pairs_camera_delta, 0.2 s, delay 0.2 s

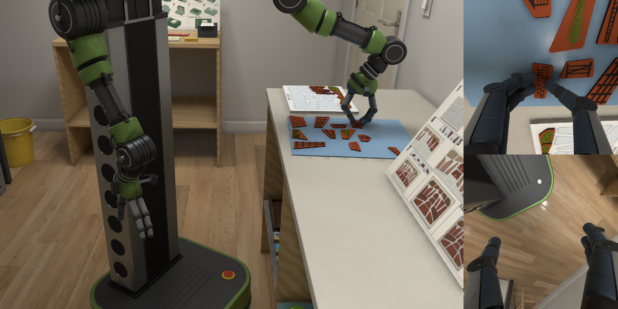R -271 191 1206, 4 95 30, 64 21 -74, 126, tips 0 -75 146, 12 74 147, -12 74 147. L 403 -113 1410, -1 90 43, -98 -8 16, 13, tips 0 15 144, 12 -16 146, -12 -14 146. Base. Camera 1347, 1 -90 -43

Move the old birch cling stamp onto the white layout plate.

R: position x=+0 y=+0 z=+0 index index_x=+0 index_y=+0 index_z=+0 middle middle_x=+0 middle_y=+0 middle_z=+0 | L: position x=+0 y=-8 z=-3 rotation rx=-0.2 ry=+1.3 rz=-2.6 grip=-13 thumb thumb_x=+0 thumb_y=-10 thumb_z=-4 index index_x=+0 index_y=+8 index_z=-2 middle middle_x=+0 middle_y=+8 middle_z=-3 | base forward=+0 left=+0 turn_left=+0.0
